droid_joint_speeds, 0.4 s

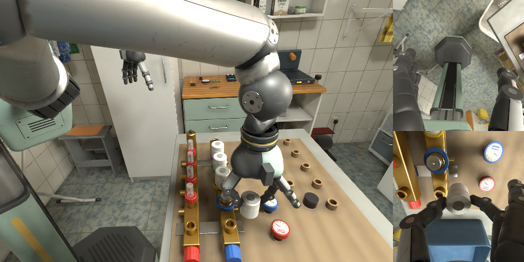R joints 27 123 -44 105 -70 24 130, 280 -644 135, 0 -1 -100, 77 -64 1, 33, tips 0 -26 144, 23 83 144, 0 24 146, -23 87 141. L joints 136 5 -106 106 -65 41 -77, 409 -47 239, 0 0 -100, 0 -100 0, 126, tips 0 76 145, 23 -74 147, 0 -74 147, -23 -74 147. Torso joints 737. Base. Camera 6 -771 482, 60 61 -52, 69 -72 -4

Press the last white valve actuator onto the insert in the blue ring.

[0.06, 0.09, 0.17, 0.46, 0.00, -0.03, 0.57, 0.86, 0.000, 0.000, 0.000, 0.000, 0.004, -0.004, 0.000, 0.000, 0.000, 0.000, 0.000, 0.000, 0.00, -0.01, 0.00, -0.01, 0.00, 0.00, 0.00, 0.00, 0.000, 0.000, 0.000, 0.000, 0.000, 0.000, 0.000, 0.000, 0.000, 0.000, 0.000, 0.000, -0.001, 0.000, 0.000, 0.000]
